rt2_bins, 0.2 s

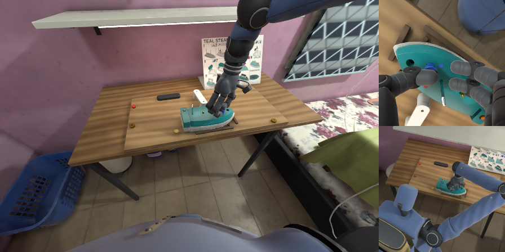R 564 -117 102, -5 6 -100, -71 70 8, 17, tips 0 -17 151, 15 22 160, -15 23 160. Base. Head 3 48. Camera 131 -1 480, 67 3 -74, 5 -100 0

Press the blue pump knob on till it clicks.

0 128 128 128 128 128 128 200 128 125 130 128 128 128 128 128 128 128 128 128 128 128
